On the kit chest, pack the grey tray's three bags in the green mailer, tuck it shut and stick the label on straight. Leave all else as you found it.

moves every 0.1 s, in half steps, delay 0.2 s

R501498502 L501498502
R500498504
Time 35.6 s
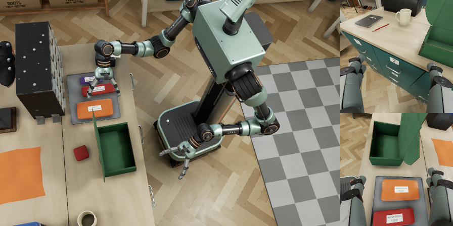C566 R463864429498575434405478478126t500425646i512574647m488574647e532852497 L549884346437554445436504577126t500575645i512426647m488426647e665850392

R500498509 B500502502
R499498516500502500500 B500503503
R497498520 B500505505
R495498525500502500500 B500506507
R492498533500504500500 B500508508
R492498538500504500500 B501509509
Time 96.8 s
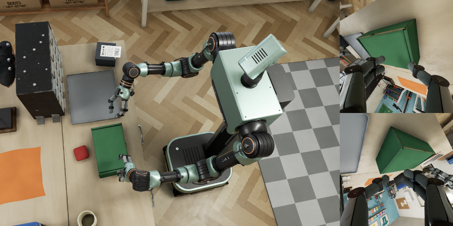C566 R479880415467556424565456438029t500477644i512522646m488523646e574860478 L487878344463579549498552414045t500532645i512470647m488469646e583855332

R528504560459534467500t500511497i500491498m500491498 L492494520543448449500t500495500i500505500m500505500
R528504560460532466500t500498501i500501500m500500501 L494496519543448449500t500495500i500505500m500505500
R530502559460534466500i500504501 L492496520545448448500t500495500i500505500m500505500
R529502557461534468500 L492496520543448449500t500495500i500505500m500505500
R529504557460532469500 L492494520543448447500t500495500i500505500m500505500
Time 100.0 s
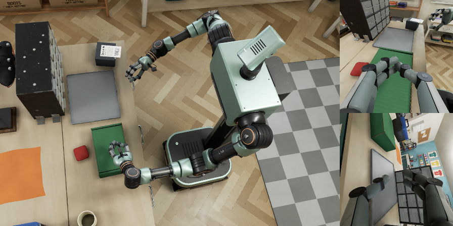C566 R495882470433521429469405501028t500477645i512522646m488522647e602835539 L481875374464549580591501541000t500504644i512496646m488495646e579853349

B487438501
B487436502
Lm500501499 B488437502
B488438501
B488443501
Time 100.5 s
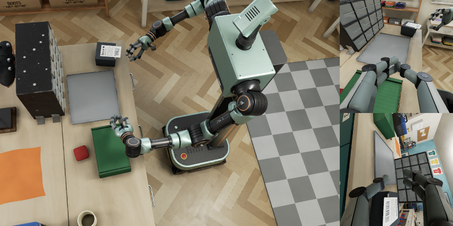C566 R494882505433521428469405501028t500477645i512522646m488522647e601836575 L480875409463549579591501541000t500504644i512496646m488495646e579853385

Lt500498500 B489449501
Li500502499 B491458501
B494467500
Lm500501500 B496477500
B497487500
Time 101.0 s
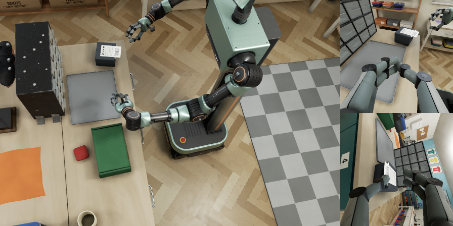C566 R493882534434521428469405501028t500477645i512522646m488522647e600836601 L479875438463549579591502542000t500504645i512496646m488495646e578853411

hold
hold
Lt500499499
hold
hold
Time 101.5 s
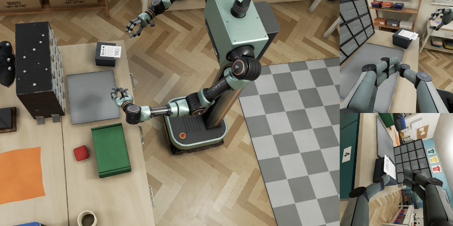C566 R493881537434521428469405501028t500477645i512522646m488522647e600836604 L479875441463549579591501542000t500504645i512496646m488495646e578853414

hold
hold
hold
hold
R500504491499500503500
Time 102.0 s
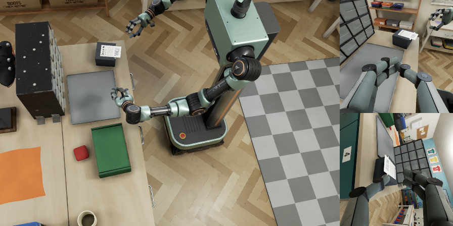C566 R493882538434521428469405501028t500477645i512522646m488522647e600836604 L479875442463549579591501542000t500504644i512496646m488495646e578853414

R494514483501500506500
R487528471501500511500
R481538458500498513500
R477542451501498515500
R476544449501498515500
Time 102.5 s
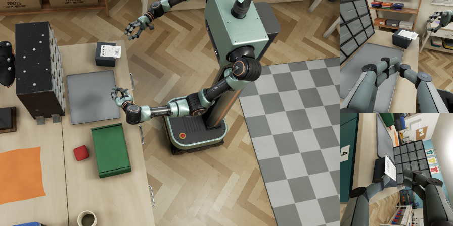C566 R490886533433517428475403501028t500477645i512522646m488522647e600848592 L479875442463549579591501542000t500504644i512496646m488495646e578853414

R478536457502498513500
R480524465502500508500
R482514473500500504500
R482504478
R482500482
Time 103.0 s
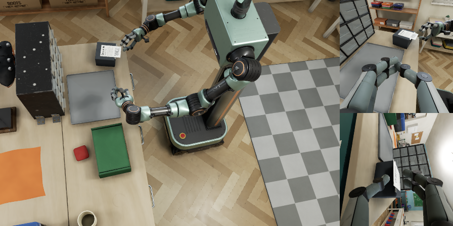C566 R483896521432510427486401500028t500477645i512522646m488522647e595859574 L479875441463549579591501542000t500504644i512496646m488495646e578853414

R483498484
R486498487
R493500490
R498498496
hold
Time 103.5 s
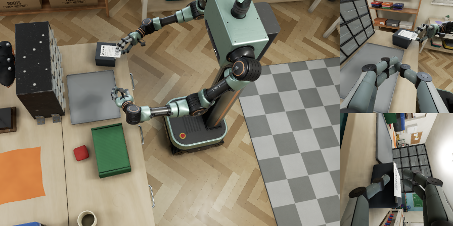C566 R479897517432509427486401500028t500477645i512522646m488522647e591861570 L479875441463549579591501542000t500504644i512496646m488495646e578853414

hold
hold
Rt500503501i500497501m500495500
Rt500504501i500496501
Rt500505500i500495500m500494500
Rt500506500i500494500m500494500
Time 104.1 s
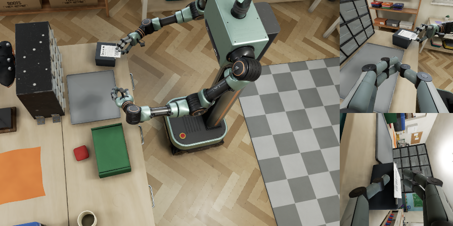C566 R478897517432509427486401500025t500478646i512521647m488520647e591861570 L479875441463549579591501542000t500504644i512496646m488495646e578853414

Rt500506500i500494500m500494500
Rt500506500i500494500m500494500
Rt500506500i500494500m500494500
Rt500506500i500494500m500494500
Rt500506500i500494500m500494500
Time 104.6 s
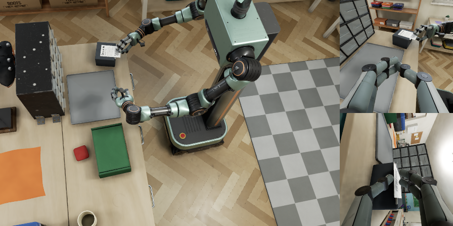C566 R478897517432509427486401500008t500487646i512512647m488511647e591861570 L479875441463549579591501542000t500504644i512496646m488495646e578853414

Rt500502499i500498499m500498499
Rt500506496i500495497m500494497
Rt500512494i500492496m500490495
Rt500515492i500489495m500487494
R501496502t500514493
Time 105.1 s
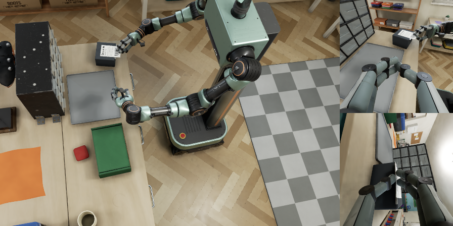C566 R478897517432509427486401500000t500493645i512506646m488507647e591861570 L479875441463549579591501542000t500504644i512496646m488495646e578853414

R500490500
R496482502
R494476501
R489470501i500489495
R486466498
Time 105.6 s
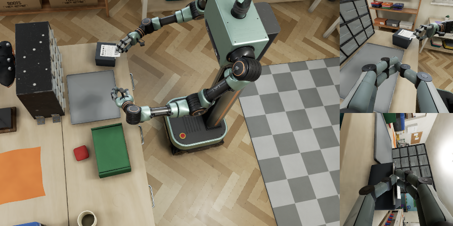C566 R478894517432510427486401500000t500494645i512506646m488506646e591860571 L479875441463549579591501542000t500504644i512496646m488495646e578853414

R486458494
R487454488
R493450477
R498448461500498500500
R506454441501496497500
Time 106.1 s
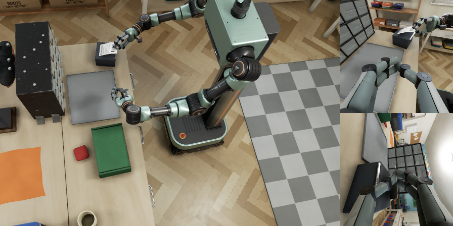C566 R473884515432510427486401500000t500494645i512506646m488506646e589860573 L479875441463549579591501542000t500504644i512496646m488495646e578853414

R514462426501492497500
R523474412499488498500
R526484401499484498500
R530494395499480498500
R531498394502480499500
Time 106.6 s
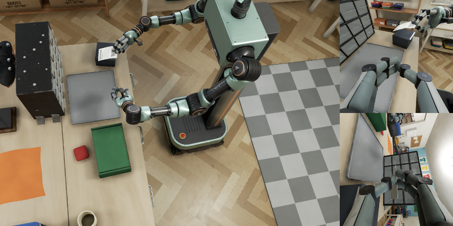C566 R476875496437511423484401499000t500494645i512506646m488506646e590864558 L479875441463549579591501542000t500504644i512496646m488495646e578853414

R529498402502482499500
R526498419500484500500
R519498441500486500500
R514498461499490498500
R507498483
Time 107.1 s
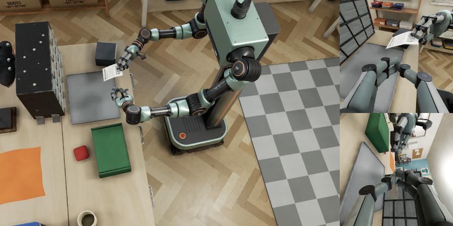C566 R483874470451511414484401497000t500494645i512506646m488506646e590866538 L479875441463549579591501542000t500504644i512496646m488495646e578853414

hold
R503498501
hold
hold
B501505500
B504514500
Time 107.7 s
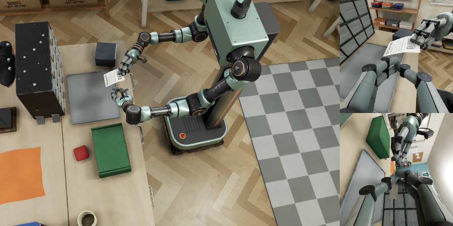C566 R485874466453511412483402496000t500494645i512506646m488506646e589866536 L479875441463549579591501542000t500504644i512496646m488495646e578853414

B506524500
R502498490503500501500 B509534500
B511542500
R503498492 B513549499
B514555499
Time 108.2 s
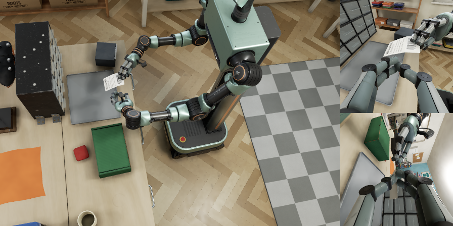C566 R484874455453512412483402496000t500494645i512506646m488506646e589866521 L479875430463549579591501542000t500504644i512496646m488495646e578853399

B515559500
B516563500
B517565499
B517566499
B516565500
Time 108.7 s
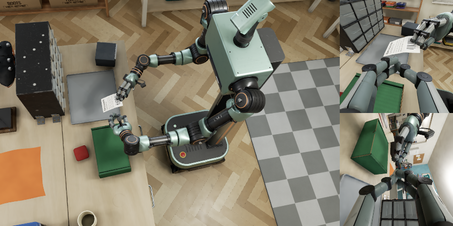C566 R484874422453512412483402496000t500494645i512506646m488506646e589866488 L478875397463549579591501542000t500504644i512496646m488495646e577853366

B515560500
B515557500
B513551500
B511544500
B509535500
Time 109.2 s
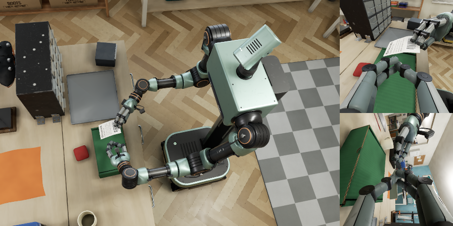C566 R483874387453512413483402495000t500494645i512506646m488506646e588866454 L478875362463548579591501541000t500504644i512496646m488495646e577853332

B507527499
B505518500
B502508500
hold
hold
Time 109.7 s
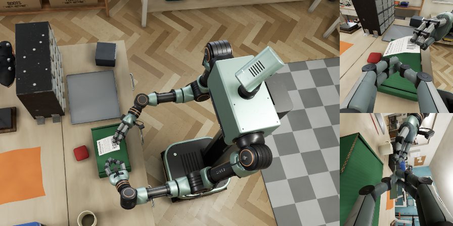C566 R483874371453512413483402495000t500494645i512506646m488506646e588866441 L477875345463548579591501541000t500504644i512496646m488495646e576853319

Rt500512494i500488494
R502498499
hold
hold
hold
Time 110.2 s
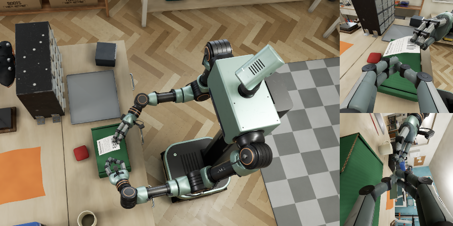C566 R483874372453512413483402496000t500493645i512506646m488506646e588866441 L477875347463549579591501541000t500504644i512496646m488495646e576853319

hold
R502508504501502497500 L498500510500498500500
R503520505502504495500 L493506517500496500500
R501532506501506488500 L487512527500492500500
R502538508503508483500 L484516535499490503500
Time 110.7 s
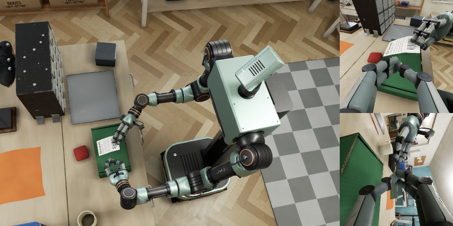C566 R483876372452513413482402495000t500493645i512506646m488506646e588866441 L477876347463549579591501542000t500504644i512496646m488495646e576853320

R502534508504506478500 L482518536499492503500
R505526504505502470500 L481520534500494500500
R505520502507500465500 L482520531500496500500
R503516501507500465500 L484522531500496500500
R503514501506500463500 L487524531500496500500
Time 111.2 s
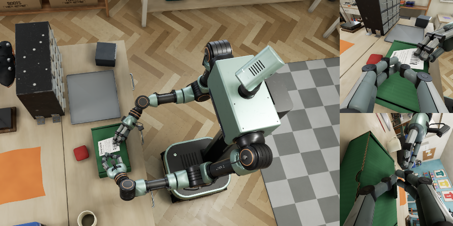C566 R483885373453526416461408493000t500493645i512506646m488506646e588866441 L472881356457548576588502548000t500504644i512496646m488495646e575853327

R504512500507500465500 L488522529498496501500i500501499
R503508501507500474500 L491518522
R503506501504500482500 L497512517i500501500
R503502501502500490500 L499504507
hold
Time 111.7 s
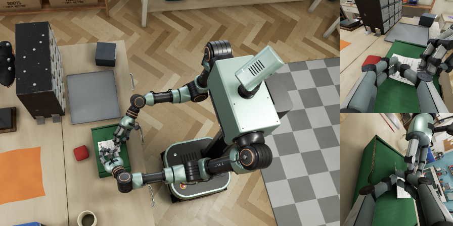C566 R483889373463544418436424488000t500493645i512506646m488506646e582865440 L468887363455549575586502551000t500504644i512496646m488495646e573852332

hold
hold
R503498501500498500500
R503498501500496500500
R503498501500494500500 L503498501
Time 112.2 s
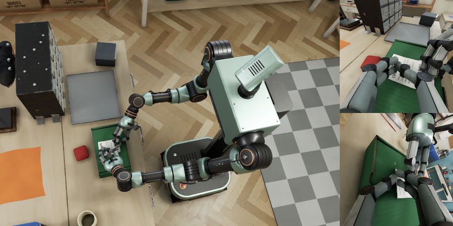C566 R484890373465545418434426488000t500493645i512506646m488506646e582865440 L467888364455549575586502551000t500504644i512496646m488495646e573851332

R503498501500494500500
hold
hold
R502496499t500509496i500491496m500491496 L503502501
R500496500t500503499i500497499m500497499 L504508503i500502499
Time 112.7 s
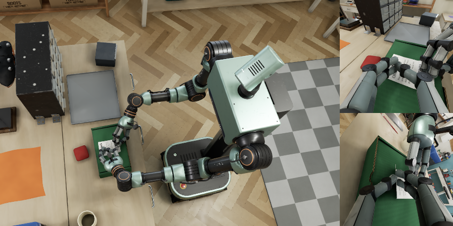C566 R484890374468545417434426485000t500493645i512506646m488506646e580865441 L467888364455549575586502551000t500504644i512496646m488495646e573851332

R500496500t500499500i500501500m500501500 L504512503
R500496500t500498500i500502500m500502500 L502514504
Rt500497500i500503500m500504500 L501512502
R500498500t500496500i500504500m500505500
R500498500t500492500i500506500m500508500 L506500499
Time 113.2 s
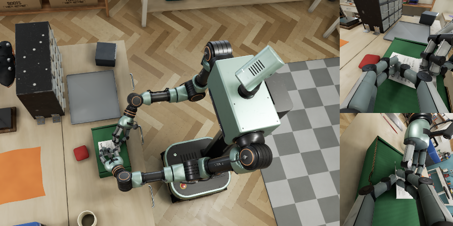C566 R483889373468545417434426485000t500492645i512508646m488507646e580865440 L467891365455549575586502551000t500504644i512496646m488496646e572851332

R499498498t500491500i500506500 L510494497501500497500
R499498498t500492500 L517486494504502491500t500498499
L523480493507502483500
L530484494508500471500
Rt500499501i500501501 L534494496510498463500t500498500
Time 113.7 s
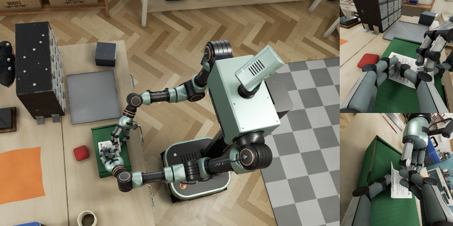C566 R483889373468545417434426485017t500481645i512515646m488515646e579865440 L470889364458549576587497550000t500504644i512496646m488495646e573852331

Rt500500501 L526504498509498469500
R500498500t500501501 L514514502504498482500
L508516503503498492500
Rt500502500 L506512504502500495500t500499500i500501500
L505506502
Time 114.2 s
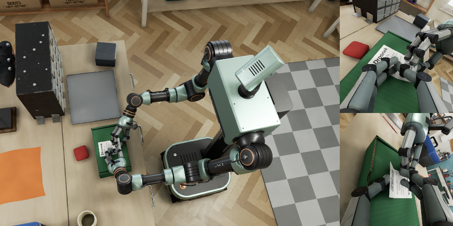C566 R482889373468545417434426485018t500481646i512516647m488515646e579865440 L476890363468553579582474551000t500504645i512496646m488495646e573852330

Lt500499499
Rt500501500 Lt500500499
Rt500501500 Lt500499499i500502499
Rt500501500 Lt500498499i500503499m500501500
Rt500501500
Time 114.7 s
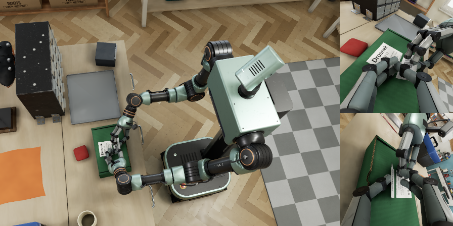C566 R482889373468545417434426485016t500483646i512516647m488515646e579865440 L476891364469553579582472550000t500504645i512496647m488496646e572851330

R498498501
R494498501
R489498501 Li500502499
R490496503
R496494505
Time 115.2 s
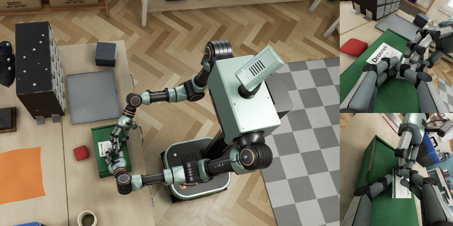C566 R482889373468545417434426485014t500484645i512516647m488515646e577864440 L476891363469553579582472550000t500504645i512496647m488496646e572851330

R503488505t500498500
R507480505 Lt500492496i500507497m500505498
R509472504 Lt500484492i500512494m500510495
R513470503t500504498 Lt500481489i500515492m500511494
R511472503t500505498 Lt500483490i500513493m500508496
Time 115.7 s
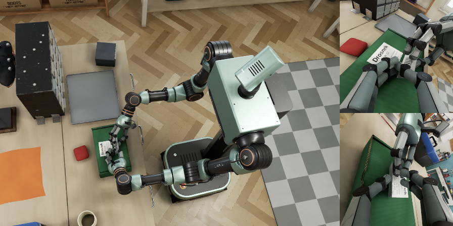C566 R481886374468545417434426485019t500479647i512516647m488515646e578865441 L476891364469553579582472550000t500504645i512498646m488499644e572851330

R508474503t500507498 Lt500484491i500512494
R505480502t500508497 Lt500482490i500513493m500509496
Rt500509497
Rt500510497 Lm500508496
Rt500510497 Lt500483490i500512493
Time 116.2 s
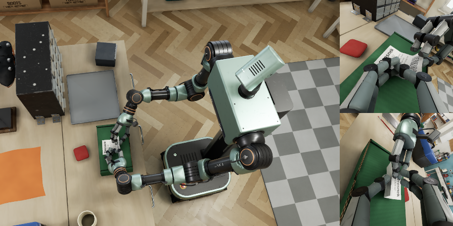C566 R483882374468545417434426485020t500478647i512516647m488515646e579865441 L476890364469552579582472550000t500503644i512499645m488502643e572851330

Rt500510496
R503496501t500510496 Li500513493
R503500501500500496500 Lt500482490m500509496
R504510503502500490500t500502499 Lt500483490m500510495
R504518503503500487500t500496502 Lt500485491i500512494m500509496
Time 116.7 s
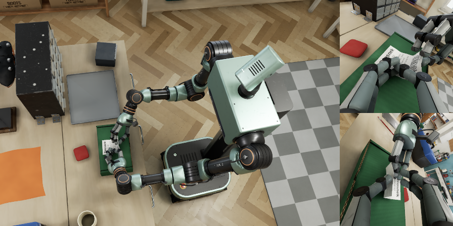C566 R483881374468545417434426486011t500488644i512516647m488515646e578865441 L476891364470553579582471550000t500502644i512499645m488500644e572851330

R503522501502500486500t500495502 Lt500486492i500511494m500508496
R504526500504500487500t500493503
R504530500503500489500t500490504
R504530503503500492500t500485506 L500502500
R502532504t500480508
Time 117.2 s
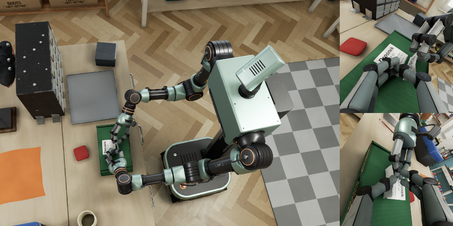C566 R483884374473549417427433485004t500495640i512516647m488515646e576864441 L476891364469553579582472550000t500502644i512499646m488499644e572851330

R505534504t500476509
R500512500t500495501 Lt500485492i500512494m500509496
R503506501t500504499 Lt500485491
R503504501t500506498 Lt500486492i500511494m500507497
Lt500487493i500510495m500507497
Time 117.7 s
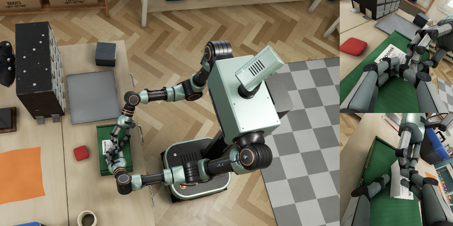C566 R483890374474550417425436485020t500478647i512516647m488516646e576864441 L476891364470553579582472550000t500502644i512499646m488500644e572851330

Ri500499499
Rt500501500i500498499
Lt500491495i500507496m500504498
Lt500495497i500503498m500499500
Lt500499499i500500499m500497501
Ri500498499 Lt500501500i500499500m500495502
R502500499
R500500500
Ri500497499 Lm500495502
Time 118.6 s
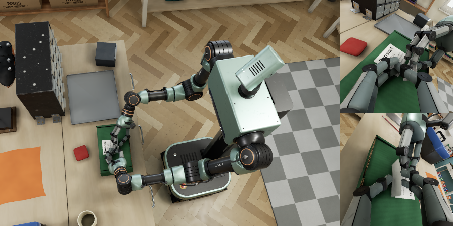C566 R483891374474550418425436485015t500483645i512516646m488516646e576864441 L476891364470553579582472550000t500505644i512497646m488499644e572851330

R501500502 Lt500500499
hold
Lm500494502
hold
R507498501i500498500
R512496501 Lt500493496i500506497m500500501
R517494503 Lt500484491i500513494m500507497
R524494503 Lt500479488i500516492m500511495
R529494503i500501500 Li500515492m500511494
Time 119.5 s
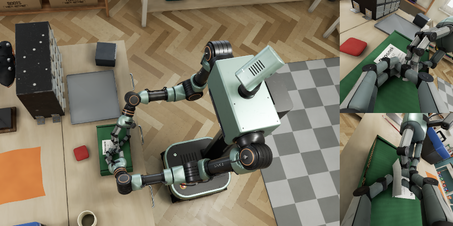C566 R485890375474550418425436484015t500483645i512515647m488516646e578865441 L476891364470553579582472550000t500504643i512498645m488500643e572851330

R532490506
R532486510501500502500
R534482519500500504500
R532476531498504510500 Lt500487493i500510495m500507497
R527468545497506513500 Lt500493496i500506497m500502499
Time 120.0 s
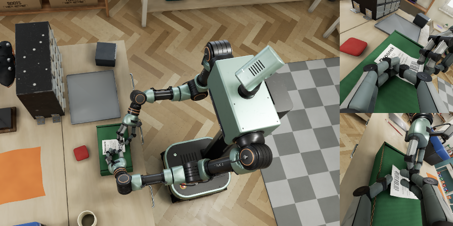C566 R492888377473550418425435484015t500483645i512515647m488516646e586866443 L476891364470553579582472550000t500501642i512499645m488500643e572851330

R524464551498508514500 Lt500499500i500501500m500497502
R521466550498508514500 Lt500502501i500498501m500495503
R517474538497506513500 Lm500495502
R511482526497504508500 Lt500501500i500499500m500495502
R506490512 Lm500495502
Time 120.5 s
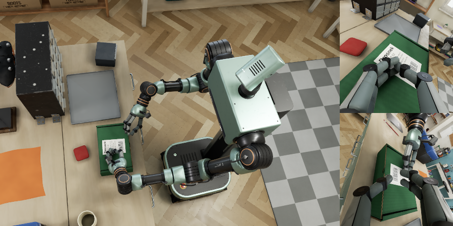C566 R499880389463546419433427490015t500483645i512516647m488516646e597865458 L476891364470553579582472550000t500504644i512497646m488499644e572851330

R503496505501500502500 Lm500494502
R502498499
Lt500501500
Li500499500
Lm500493503
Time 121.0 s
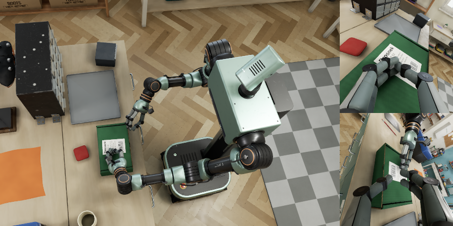C566 R500878392460544419435425491015t500483645i512516647m488516646e598864461 L476891364470553579582472550000t500505644i512497646m488499643e572851330

R503498501 Lt500502500
R503496505
R505492511499500503500 L502504499
R507490514
R508490516499500503500 L502504499m500492503
R507492514 L502502499
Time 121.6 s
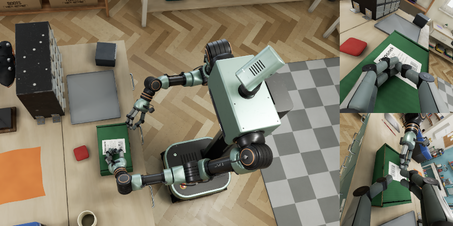C566 R501877393460543419436424491015t500483645i512516647m488516646e599863465 L476891364470553579582472550000t500506643i512497646m488499643e572851330

R507490519499500503500 L502496499t500502500
R510486529498500505500 L504488500i500501500
R513484538499500507500 L513482503499508507500m500493503
R516484541499500507500 L528484511497518517500t500498499i500503499m500500501
R516482541499500507500 L539488514497528524500t500489494i500509496m500510496
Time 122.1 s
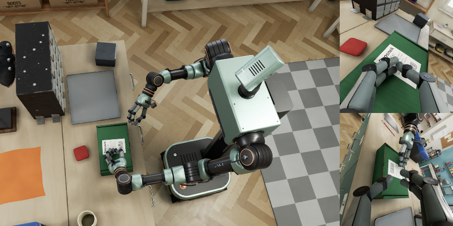C566 R503874400459541419439421491015t500483645i512516647m488516646e600859478 L477890364471553580583473549000t500508643i512497646m488492646e573852330

R515482539499500507500 L547494517498534528500t500508502i500498501m500498501
R514484536499500507500 L542502512498530528500t500507503m500498502
R512486532499500507500 L529512508497522521500t500507503
R512486528498500505500 L515516503498514514500m500501501
R510488524498500505500 L507516501501508511500t500500501
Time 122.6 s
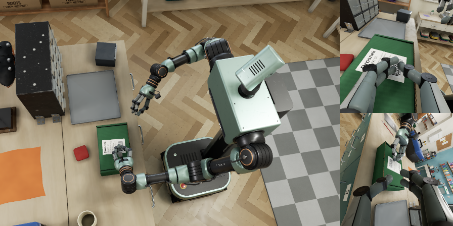C566 R506870411456538419444418492015t500483645i512516647m488516646e600845500 L487890368480549584596495526000t500512645i512496646m488493647e577855331

R508492516 L504510498501502506500t500499500
R506494508 L504510498t500497498i500504498m500504498
Lt500488493i500511495m500511495
Lt500480489i500517491m500518491
L505508497t500482490i500515492m500517491
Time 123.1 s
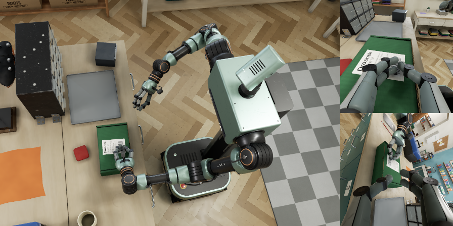C566 R508868415455536418446416493015t500483645i512516647m488516646e598836508 L487891368479548585597501523000t500508643i512499645m488496646e577854331

Lt500490495i500510495m500510495
Lt500497499i500504498m500505498
Lt500503501i500499500m500499500
Lt500506502i500497501m500497501
R503498496 Lm500498501
hold
